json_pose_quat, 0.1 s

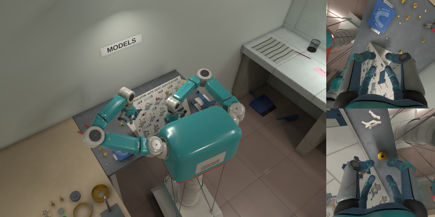R 271 35 69, 0 -1 -100, -56 83 -1, 42, tips 0 -28 123, 28 0 124, 0 27 123, -27 0 123. L 311 302 230, 0 0 -100, 12 99 0, 34, tips 0 23 123, 24 0 123, 0 -24 123, -23 0 124. Base. Camera -627 569 1474, 57 -30 -77, -45 -89 2
{"right": {"position": [0.271, 0.035, 0.069], "rotation": [0.002, 0.292, -0.956, 0.004], "gripper": 0.042, "thumb": [0.000, -0.028, 0.123], "index": [0.028, 0.000, 0.124], "middle": [0.000, 0.027, 0.123], "ring": [-0.027, 0.000, 0.123]}, "left": {"position": [0.311, 0.302, 0.230], "rotation": [0.001, -0.061, -0.998, 0.000], "gripper": 0.034, "thumb": [0.000, 0.023, 0.123], "index": [0.024, 0.000, 0.123], "middle": [0.000, -0.024, 0.123], "ring": [-0.023, 0.000, 0.124]}, "base": [0.000, 0.000, 0.000]}

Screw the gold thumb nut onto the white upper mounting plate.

{"right": {"position": [0.268, 0.031, 0.061], "middle": [0.000, 0.028, 0.123], "ring": [-0.028, 0.000, 0.124]}, "left": {"index": [0.023, 0.000, 0.123]}, "base": [0.000, 0.000, 0.001]}
